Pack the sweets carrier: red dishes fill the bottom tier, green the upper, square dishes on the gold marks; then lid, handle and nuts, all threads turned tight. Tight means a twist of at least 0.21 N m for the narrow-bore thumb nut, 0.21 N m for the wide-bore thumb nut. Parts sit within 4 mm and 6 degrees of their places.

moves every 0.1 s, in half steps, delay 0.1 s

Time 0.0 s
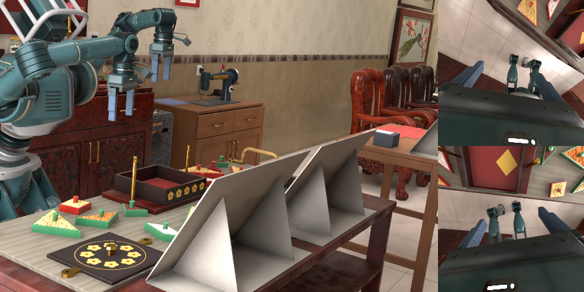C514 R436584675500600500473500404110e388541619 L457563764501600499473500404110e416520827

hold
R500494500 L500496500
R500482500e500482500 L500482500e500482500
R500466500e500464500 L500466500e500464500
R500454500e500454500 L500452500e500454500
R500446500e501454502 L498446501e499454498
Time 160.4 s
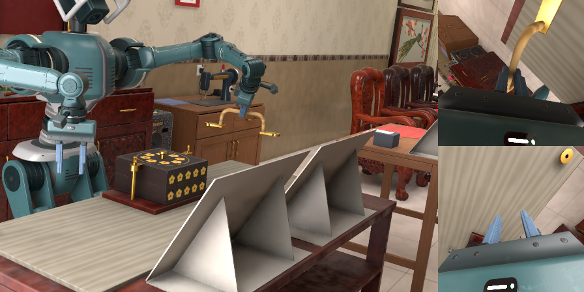C514 R417607596500600500401500490041e343545606 L530586757492580559476556421013e499531792

L414502394500456503500e502480418
L416502393498456501500e499482418
L416502393500456500500e496490425
L415502391500456500500e496500427
L415502391500456500500e494504431
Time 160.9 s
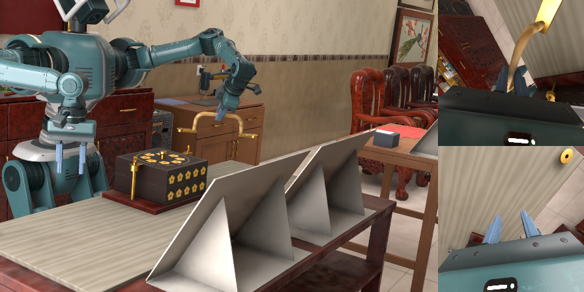C514 R417607596500600500401500490041e343545606 L505586726468580550512556418013e499526767

L417504392500456500500e490506434
L416504390500454500500e490512436
L415502389500456500500
L416502390498456501500
L417504392498456501500
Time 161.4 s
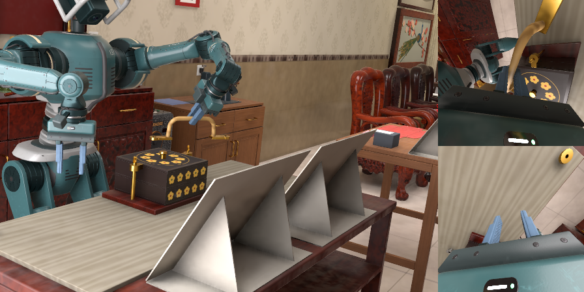C514 R417607596500600500401500490041e343546606 L484586697451580534543556429013e496528751

L421506394500458500500
L430510403500462500500
L447514427498472501500e490524465
L468516457498482501500
L487512482
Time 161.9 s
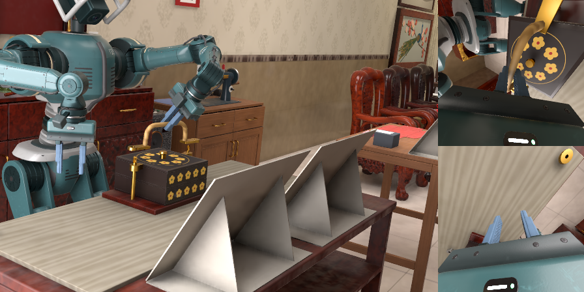C514 R417607596500600500401500490041e343546606 L469588676444580519560556443013e493532740

L495506493500496500500
hold
hold
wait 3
L500500497503498500500
L502502496506496501500
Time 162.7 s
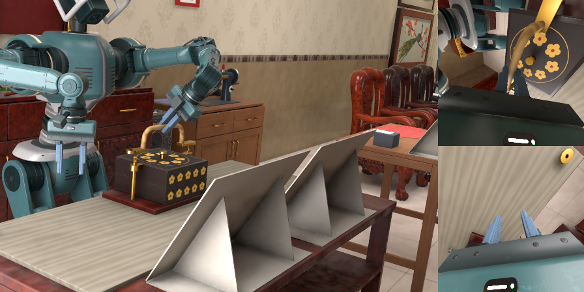C514 R417607596500600500401500490041e343545606 L468589675443580518562556445013e492533739

L501504494506494501500
L499506496506494501500
L499508498504496499500
L500512500
L502512499
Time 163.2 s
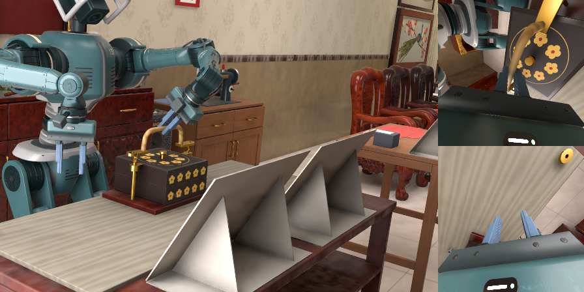C514 R417607596500600500401500490041e343545606 L468591674442579519563559449013e492535737

L502514499
hold
hold
hold
L502506499503500498500
L500500500506500498500
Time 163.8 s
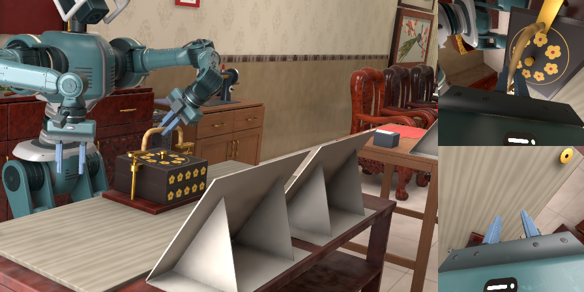C514 R417607596500600500401500490041e343545606 L468591674441579519563559450013e492535737

L501492502508500497500
L501486502508500497500
L500488500
L500494500
hold
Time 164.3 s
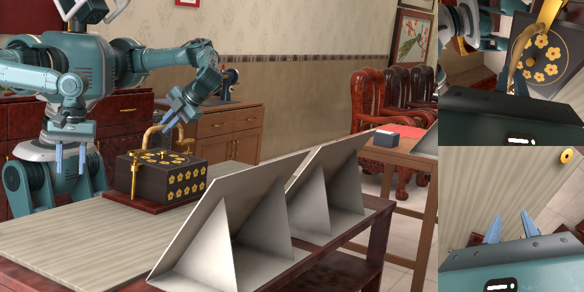C514 R417607596500600500401500490041e343545606 L468589674442578523563561452013e490534735

hold
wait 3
L500502500498498497500
L500504500495496493500
L501506502496496491500
L501508502496496491500
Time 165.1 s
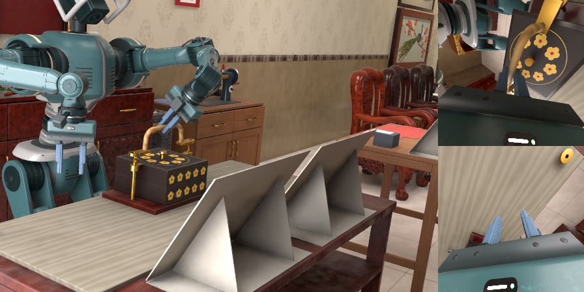C514 R417607596500600500401500490041e343545606 L468589674445581520566558452013e491533736

L500510500
L500514500
L500514500
L500510500
hold
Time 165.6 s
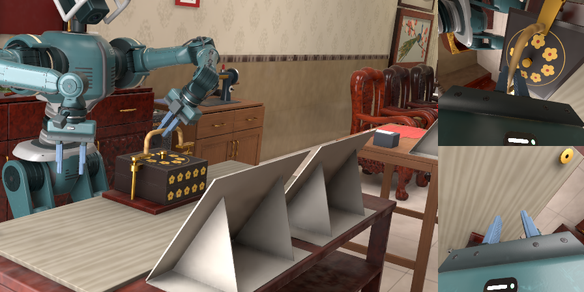C514 R417607596500600500401500490041e343545606 L468592674447583519569555453013e492533738

hold
hold
L501510502497500495500
L503516500494500492500e501490509
L506522501493498490500e501488509
L508526501493498490500
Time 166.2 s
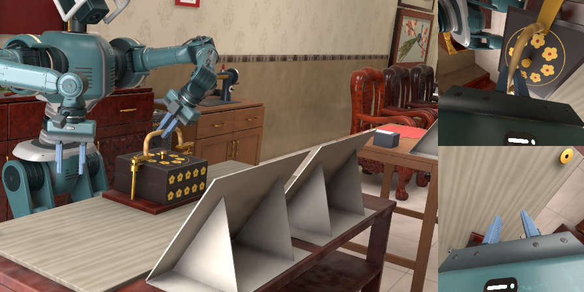C514 R417607596500600500401500490041e343545606 L468593674449584517571552452013e492532738

L507530503
L505532504
hold
hold
L506526508
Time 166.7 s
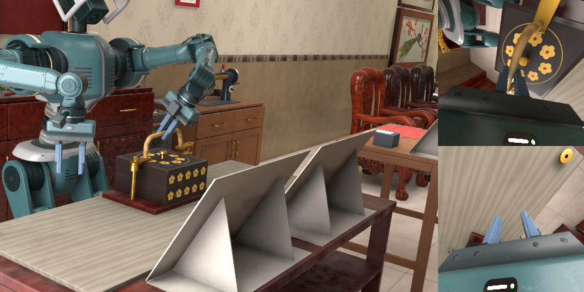C514 R417607596500600500401500490041e343546606 L468594673452587513573548451013e492531739

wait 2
L505522507502502499500
L505516507500502500500
L503508505498500501500
L503502505497500502500
L503494505496500505500
L502488503496498505500
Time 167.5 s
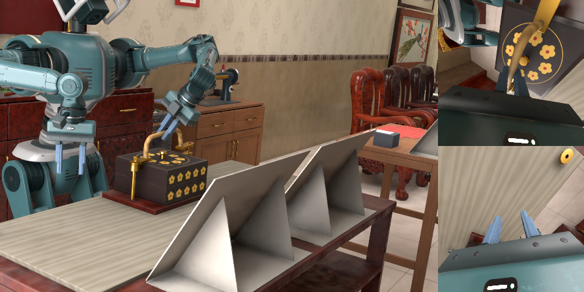C514 R417607596500600500401500490041e343546606 L468594673451586512573548451013e492531740

L501486504496498505500
L499488503498496504500
hold
L500498500501500502500
hold
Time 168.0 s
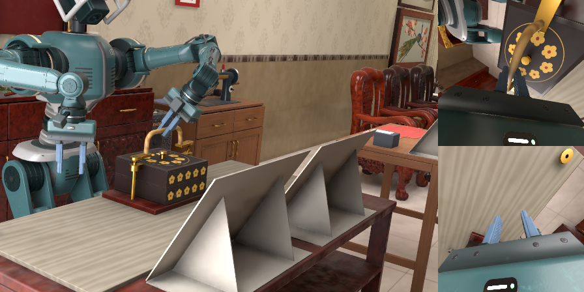C514 R417606596500600500401500490041e343546606 L468592674448585509572550452013e494531743

hold
hold
L500500503
L500502503498498501500
L500502503
L501502502498500501500
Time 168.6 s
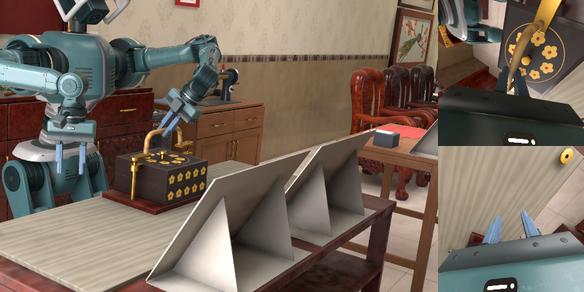C514 R417607596500600500401500490041e343546606 L468592674447584508572550452013e494532743

L501502502
L501504502498500501500
L501506502498500501500
L501508502498500501500
hold
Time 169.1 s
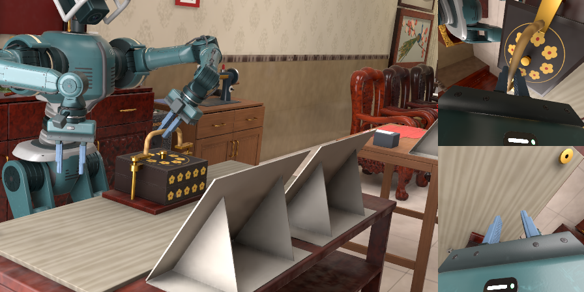C514 R417607596500600500401500490041e343546606 L468593674446584507572550451013e495532744

hold
hold
L500506500
L501514502498500501500
L501518502
L501516502
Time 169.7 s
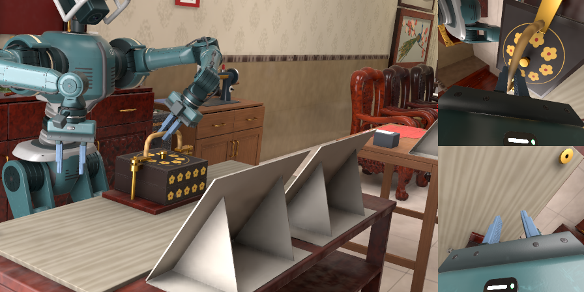C514 R417607596500600500401500490041e343546606 L468595674446584506571550451013e495534744

L500510500
hold
L500502500500500500500
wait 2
L500502500500500500516
hold
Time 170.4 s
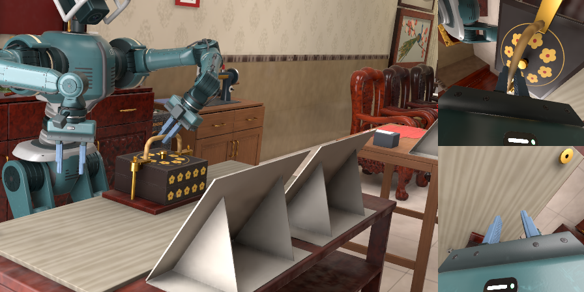C514 R417607596500600500401500490041e343546606 L468597674445583505571550450013e496535744

hold
hold
L500500500
hold
R491500494500502500505 L504492499
R477500484500506500500 L513478498
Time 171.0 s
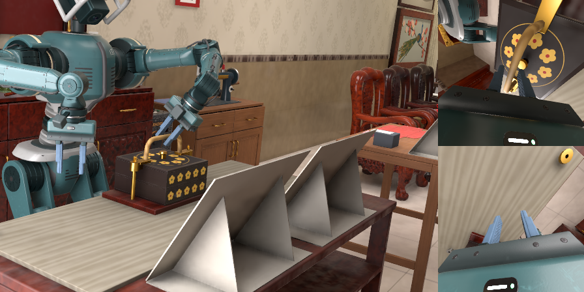C514 R417607596500600500401500490041e343546606 L468598674445583505571550450029e496535744

R452500470500512500500 L525468507499502498511
R422500452500518500500 L537468525498504494500e503474522
R401500438500522500500 L550478551499508488500
R392502432500524500500 L562490579499512484500
R393518433500524500500 L571500599498516480500
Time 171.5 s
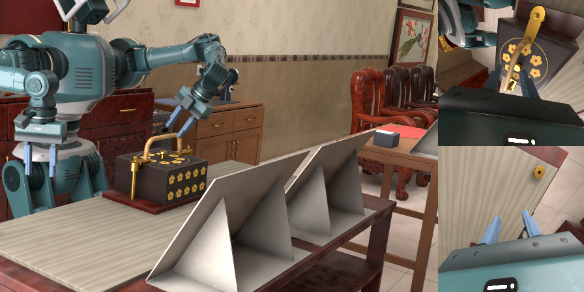C514 R398607584500600500400500505046e330549610 L478591682451587507572545447040e496530750

R401544438500522500500 L573504605496518476500e512476594
R417572448500518500500 L573502605496518476500e506476596
R446598467500512500500 L574502602494518477500e501486597
R473596482498508501500 L576502603494518477500e497494597
R491572494 L578502604494520477500e492502601
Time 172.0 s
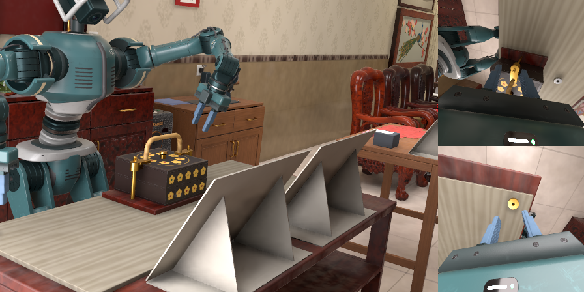C514 R376626571500600500402500522046e319553616 L500591713473596508569525432040e499525781

R500540500 L574502602492520479500e486506600
R500518500500500500500 L574502602490520478500
R500504500 L575504601490520478500
L572508596491518480500
L560528580493516483500
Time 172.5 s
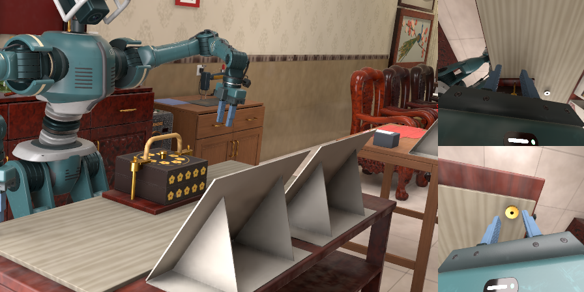C514 R376632571500600500402500522046e320553615 L518592738492600503560507420040e495529803

L542558556494512487500
L522570531
L508558511499502498500
L503536500
hold
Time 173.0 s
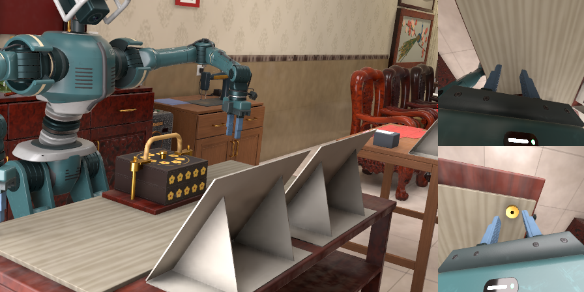C514 R376631571500600500402500522046e320553615 L525606749500600500554500416040e492538815

L500502500
hold
hold
R500510500
R498522501
R498532501
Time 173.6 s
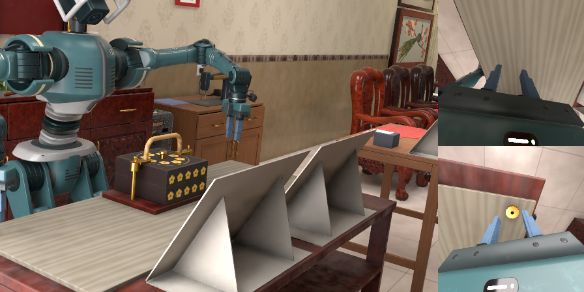C514 R376632571500600500402500522046e320553615 L525607749500600500554500416040e492539815

R498534501
R498532501
R498526501
R498514501
hold
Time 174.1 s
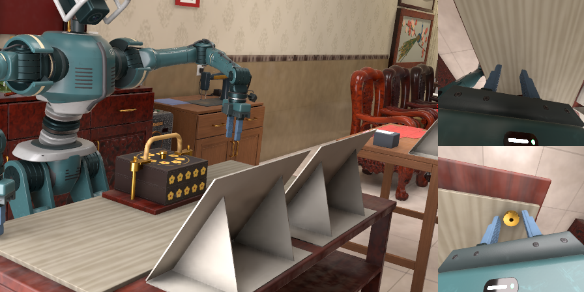C514 R375640571500600500402500522046e323554614 L525607749500600500554500416040e492539815

hold
R500500500500500500460
R500500500500500500460
R500500500500500500460
R500500500500500500464
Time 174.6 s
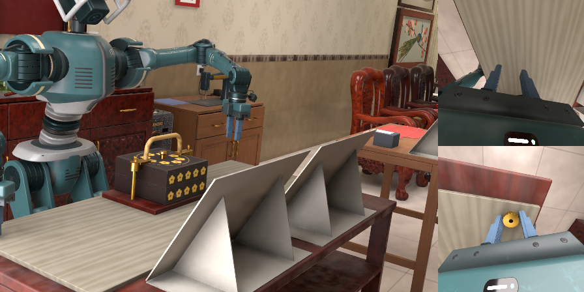C514 R375641571500600500402500522031e323554614 L525607749500600500554500416040e492539815

hold
hold
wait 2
R500482500
R500458500
R500422500
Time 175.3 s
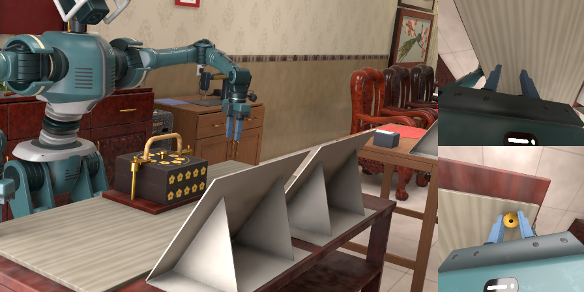C514 R375638571500600500402500522028e322554614 L526607749500600500554500416040e492539815

R500394500
R500376500
R498372501
R500370503
R506372508
